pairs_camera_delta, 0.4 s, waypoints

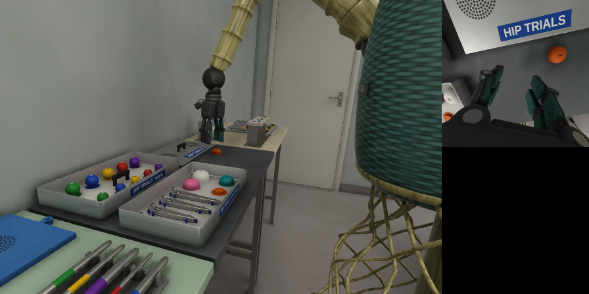R -34 -35 1016, -3 97 24, 73 -14 67, 56. Base. Camera 320, 4 -97 -25

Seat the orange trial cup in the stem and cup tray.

position x=+16 y=-11 z=+119 rotation rx=+0.9 ry=-27.0 rz=-6.7 | base forward=+0 left=+0 turn_left=+0.0
